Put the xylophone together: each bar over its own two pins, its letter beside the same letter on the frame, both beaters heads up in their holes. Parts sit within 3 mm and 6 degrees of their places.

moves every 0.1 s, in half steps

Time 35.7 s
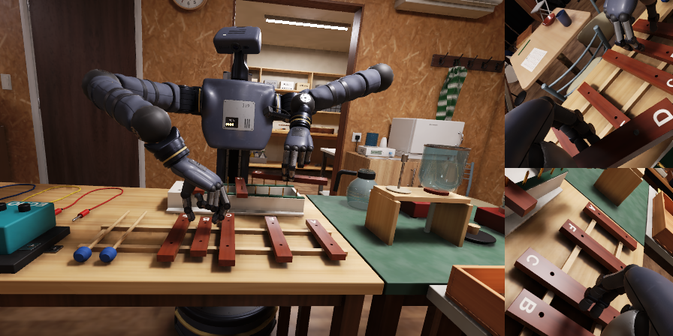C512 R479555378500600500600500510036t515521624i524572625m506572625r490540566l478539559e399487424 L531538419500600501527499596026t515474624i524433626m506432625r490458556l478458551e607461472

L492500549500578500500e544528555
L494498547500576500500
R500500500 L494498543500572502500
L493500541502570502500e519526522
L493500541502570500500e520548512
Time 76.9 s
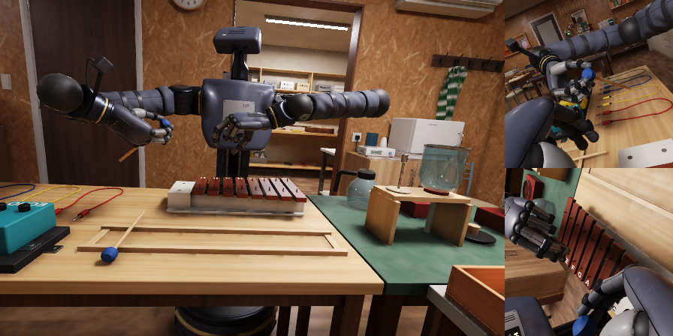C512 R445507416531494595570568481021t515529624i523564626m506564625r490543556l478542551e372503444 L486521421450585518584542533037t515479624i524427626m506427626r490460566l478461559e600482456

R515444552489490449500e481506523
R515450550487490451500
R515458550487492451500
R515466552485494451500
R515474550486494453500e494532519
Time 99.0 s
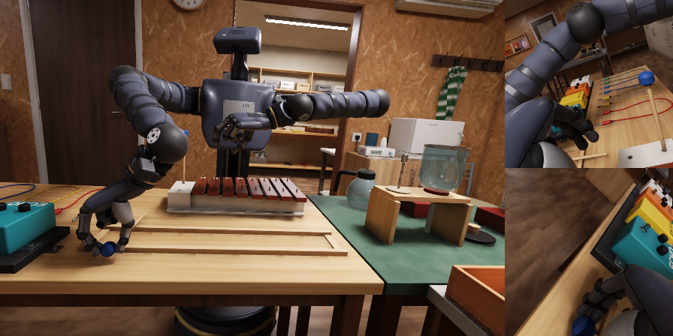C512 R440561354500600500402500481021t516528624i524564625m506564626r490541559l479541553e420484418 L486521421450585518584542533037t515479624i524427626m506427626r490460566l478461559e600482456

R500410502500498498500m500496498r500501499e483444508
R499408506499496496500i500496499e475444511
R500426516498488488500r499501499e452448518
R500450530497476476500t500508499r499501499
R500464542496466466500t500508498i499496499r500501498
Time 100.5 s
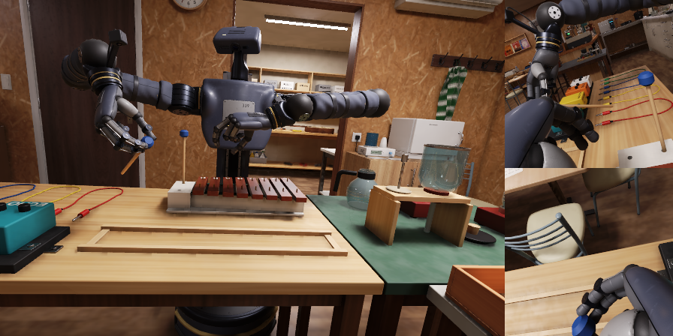C512 R445515385573564524482552417021t516528624i524564625m506564625r490543556l478542551e362478456 L486521421450585518584543533037t515479624i524427626m506427626r490460566l478461559e600482456

R508452547494458456500
R508454547494458456500
R508456545494458456500
R508460545494456456500
R510464547494456456500
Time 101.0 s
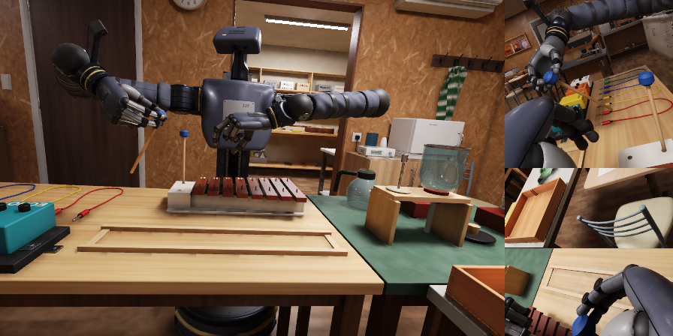C512 R448502400578534552536543417021t516528624i524564625m506564625r490543556l478542551e357484462 L486521421450585518584542533037t515479624i524427626m506427626r490460566l478461559e600482456

R512468547494458456500
R513470549494458456500
R512476545495460460500e511528478 Le500498500
R511484537496466468500e515550478
R510488531496472472500e519570477
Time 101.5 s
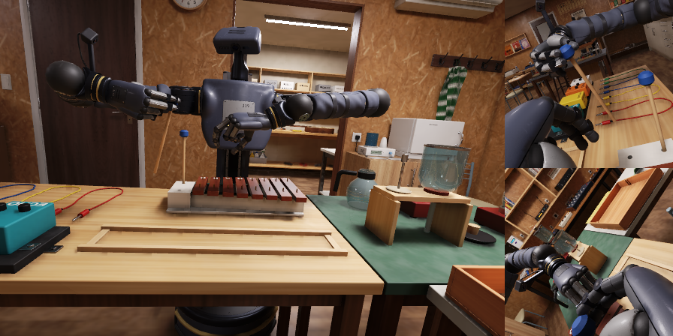C512 R450493413562512577575518437021t516528624i524564625m506564625r490543556l478542551e360493458 L486521421450585518584542533037t515479624i524427626m506427626r490460566l478461559e600482456

R510492531496472470500e523576479
R511494537496468466500e533584475
R511500535496470468500e536580479
R507510523497480478500e527558488
R502522514498488488500e517536494
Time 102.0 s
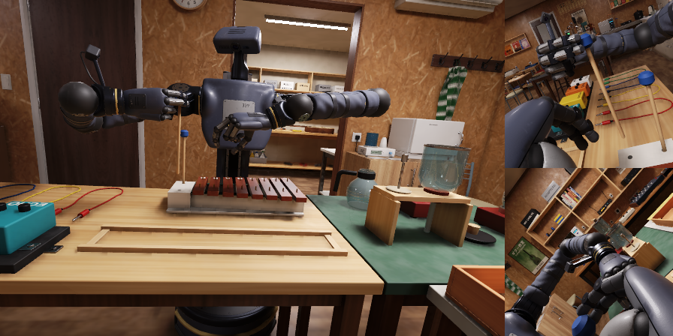C512 R452493421543501590590493457021t516528624i524564625m506564625r490543556l478542551e367512453 L486521421450585518584542533037t515479624i524427626m506427626r490460566l478461559e600482456

R501536506e512534502
R500538502e509528505
R500522500e504516503
Re502504500
hold
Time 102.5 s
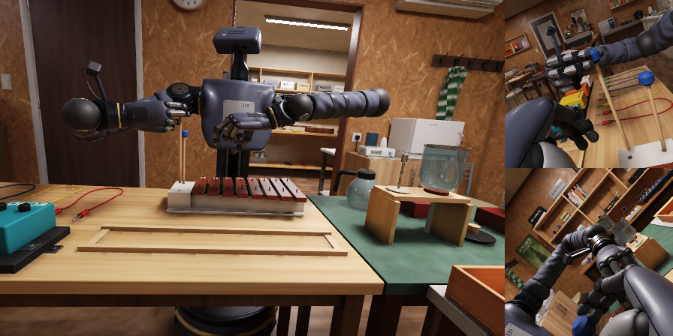C512 R452499422541500591591491459021t516528624i524564625m506564625r490543556l478542551e369518454 L486521421450585518584542533037t515479624i524427626m506427626r490460566l478461559e599482456

hold
hold
R500500500498500500500t501506499m500497499e504508499
Ri499497499r499500501l501499501e508514499
R502502502498500500500t501505499
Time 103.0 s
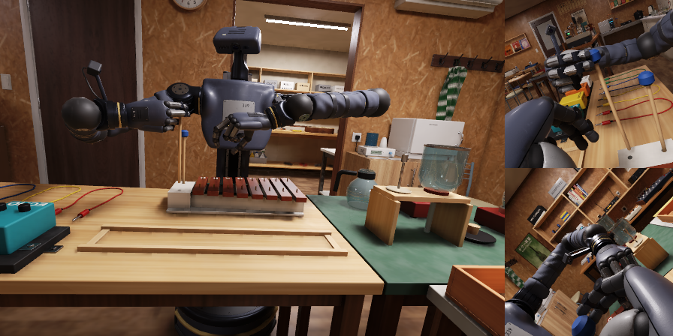C512 R452499422541501591591491460021t516528624i524564625m506564625r490543557l478542551e370519454 L486521421450585518584542533037t515479624i524427626m506427626r490460566l478461559e599482456

R500504500m500498500r500500502l501499502e506512499
R500504500498500500500t500505499i500498500r500499502e508516501
R500504500
Rl500500501
Rr500500501
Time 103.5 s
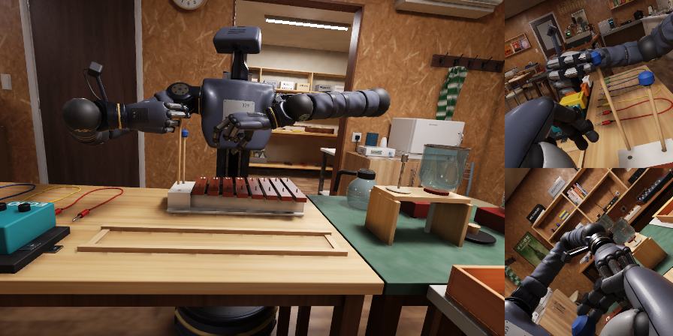C512 R452500422541502591591491460022t516528624i524564626m506564626r490542559l479541553e371522454 L486521421450585518584542533037t515479624i524427626m506427626r490460566l478461559e600482456

Rt500504499
R500498500l501499501
R500498500500500498500
R500496500e506510499
R500496500498500498500e510516499
R500496500497500496500e510516499
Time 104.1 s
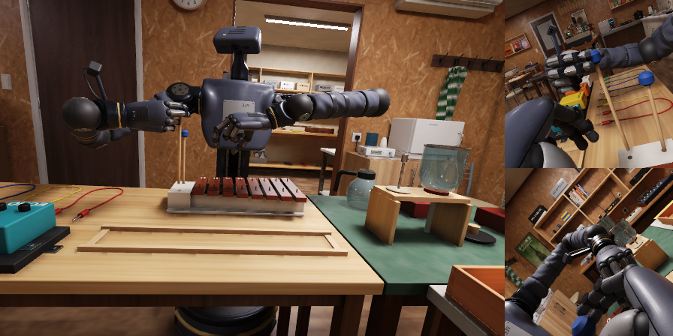C512 R452500422541503591591490460022t516528624i524564625m506564626r490542560l479540554e372523454 L486521421450585518584542533037t515479624i524427626m506427626r490460566l478461559e599482456

R500500502e508514501
R500504502e506514503
R500504500
hold
hold
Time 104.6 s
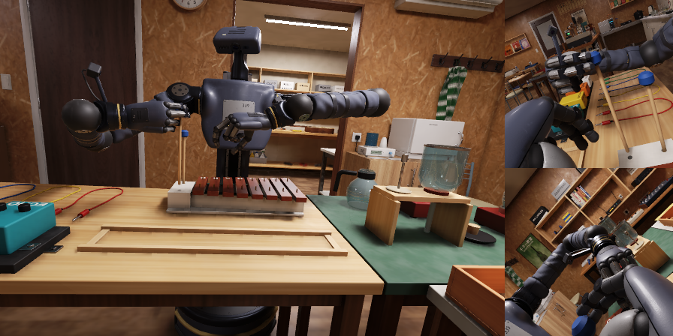C512 R452500422541503591591488460022t516528624i524564625m506564626r490542560l479540554e373526454 L486521421450585518584542533037t515479624i524427626m506427626r490460566l478461559e599482456

hold
R500504502
R500510502e508514501
R500512500e510518503
R500512500e510516501
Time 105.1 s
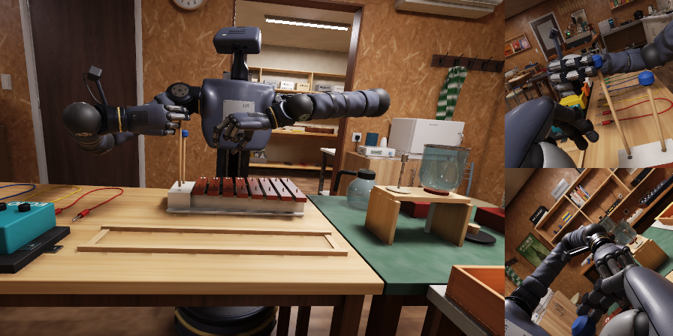C512 R452502422541502591591488460022t516528624i524564625m506564626r490542560l479540554e375528455 L486521421450585518584542533037t515479624i524427626m506427626r490460566l478461559e599482456

R502512500
R500512500
R500512500
R500512500
hold
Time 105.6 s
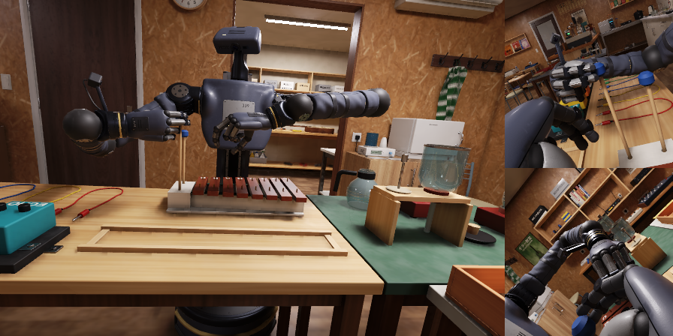C512 R452505422541503591591488460022t516528624i524564625m506564626r490542560l479540554e375530455 L486521421450585518584542533037t515479624i524427626m506427626r490460566l478461559e600482456

R500502502
hold
hold
R502510498500500502500
R504524497t500503499r500500501
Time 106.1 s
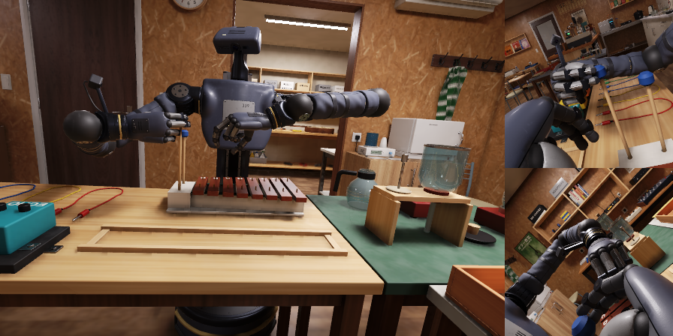C512 R452507422541503591591489460022t516528624i524564625m506564626r490542560l479540554e375531455 L486521421450585518584542533037t515479624i524427626m506427626r490460566l478461559e600482456

R504532497501500504500l500500501
R505534495503500506500i499499499m500498499
R507530493503500506500
R507528495503500506500r500499501
R505518495t500503500i500499500
